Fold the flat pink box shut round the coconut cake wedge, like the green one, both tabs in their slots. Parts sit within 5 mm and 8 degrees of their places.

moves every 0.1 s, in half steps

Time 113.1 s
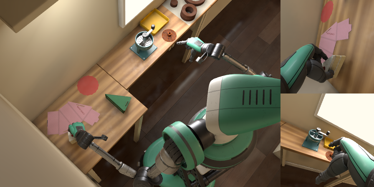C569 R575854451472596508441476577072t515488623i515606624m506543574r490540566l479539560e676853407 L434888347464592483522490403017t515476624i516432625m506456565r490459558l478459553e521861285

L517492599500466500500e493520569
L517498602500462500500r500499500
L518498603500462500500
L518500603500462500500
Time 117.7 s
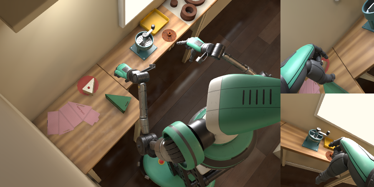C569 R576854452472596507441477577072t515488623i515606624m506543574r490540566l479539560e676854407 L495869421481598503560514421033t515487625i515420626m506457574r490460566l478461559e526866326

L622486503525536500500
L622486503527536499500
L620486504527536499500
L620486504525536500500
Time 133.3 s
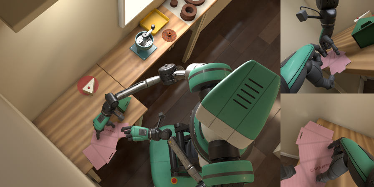C569 R469903351517596477421499438063t515492623i515596626m506543575r490540567l478539560e553856418 L501897350447585505584553492040t515491615i515415617m506457574r490460566l478461559e596872275

L490542499500502500500
Ri500496501 L480540497
Ri500495501 L472530497
Ri500494501 L465514499
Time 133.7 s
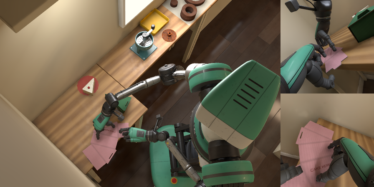C569 R469903351517596477421499438063t515492623i515596626m506543575r490540567l478539560e553856418 L497905350447585506584553491040t515491615i515415617m506457574r490460566l478461559e595872275

Ri500494501 L465500499
L476478499
Ri500493501 L490464499e489500494
L493454499
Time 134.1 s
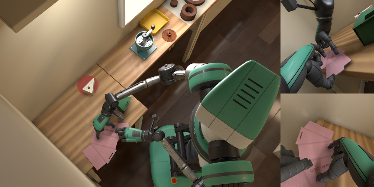C569 R469903351517596477421499438062t515493623i515595626m506543575r490540567l478539560e553856418 L493901349447585506584553491040t515491615i515415617m506457574r490460566l478461559e591872276

Ri500493501 L489456500
L480458500
Rt499502500 L486466500
L518482501
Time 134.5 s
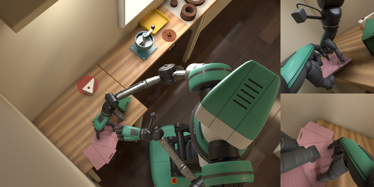C569 R469903351517596477421499438061t515493623i515594626m506543575r490540567l478539560e553857418 L490893349447585506584553491040t515491616i515415617m506457574r490460566l478461559e589872276

Ri500494501 L538496493500506500500t499500502i500499501
L516496467499522504500
L475492441497538508500e472476387
L443490421496548510500e445454363
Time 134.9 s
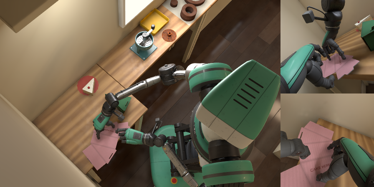C569 R470903351517596477421499438060t515494623i515593627m506543575r490540567l478539560e553857418 L493891344446583512580556479041t514492617i515414618m506457574r490460566l478461559e590870264

L434492414496552510500t501500500e434434360
L431492414497554511500e426416370
L429494412499552510500
L428498411497546508500
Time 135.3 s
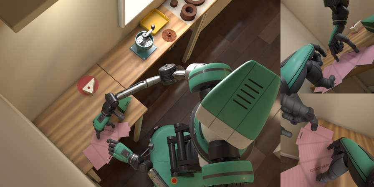C569 R469903351517596476421499438060t515493623i515592627m506543575r490540567l478539560e553857418 L480890328447580529563560450041t515492617i515414618m506457574r490460566l478461559e575855238

L429504409499534507500
L429512409500518503500
L438524421
L456542448500502500500
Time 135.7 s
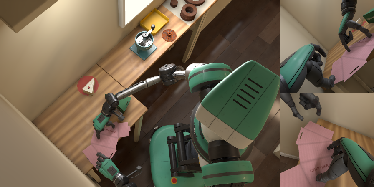C569 R469903351517596476421499438060t515493623i515592627m506543575r490540567l478539560e553857418 L466892310450578537552561441041t515492617i515414618m506457574r490460566l478461559e565842230

L477552475
L490534493
Ri501497501 L496512499
hold
